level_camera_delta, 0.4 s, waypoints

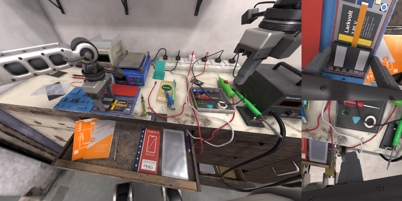R 257 162 247, 0 100 0, 95 0 31, 0. L -192 313 309, 0 100 0, -14 0 -99, 76. Base. Head -8 45. Camera 432, 0 71 71, 100 0 0

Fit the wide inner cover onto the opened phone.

R500500500500500500501 L500504500500500500498 B500500500
